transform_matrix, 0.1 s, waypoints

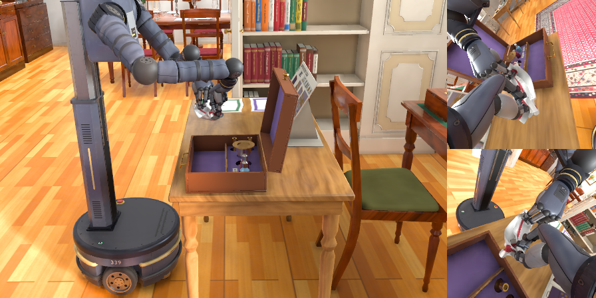R 482 -280 168, 0 0 -100, -50 86 0, 0, tips 15 37 124, 24 51 125, 7 52 125, -10 43 56, -22 42 51. L 411 -189 168, 1 0 -100, -51 86 0, 0, tips 15 -34 125, 24 -50 126, 7 -49 126, -10 -43 56, -22 -41 51. Base. Camera 569 -2012 742, -3 92 -39, 100 3 -2
right matrix: -0.865 -0.502 -0.001 0.482 -0.502 0.865 0.002 -0.280 0.000 0.003 -1.000 0.168; gripper: 0.000; thumb: 0.015 0.037 0.124; index: 0.024 0.051 0.125; middle: 0.007 0.052 0.125; ring: -0.010 0.043 0.056; little: -0.022 0.042 0.051
left matrix: -0.863 -0.505 0.005 0.411 -0.505 0.863 -0.002 -0.189 -0.004 -0.005 -1.000 0.168; gripper: 0.000; thumb: 0.015 -0.034 0.125; index: 0.024 -0.050 0.126; middle: 0.007 -0.049 0.126; ring: -0.010 -0.043 0.056; little: -0.022 -0.041 0.051
base: 0.000 0.000 0.000

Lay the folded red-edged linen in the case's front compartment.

right matrix: -0.865 -0.501 -0.005 0.484 -0.501 0.865 0.004 -0.281 0.002 0.006 -1.000 0.166; thumb: 0.016 0.049 0.120; index: 0.023 0.046 0.123; middle: 0.006 0.047 0.123; ring: -0.011 0.044 0.055; little: -0.021 0.041 0.052
left matrix: -0.870 -0.493 0.002 0.413 -0.493 0.870 0.006 -0.192 -0.004 0.004 -1.000 0.166; thumb: 0.016 -0.048 0.121; index: 0.022 -0.043 0.123; middle: 0.006 -0.043 0.123; little: -0.021 -0.040 0.052
base: 0.046 -0.003 -0.132
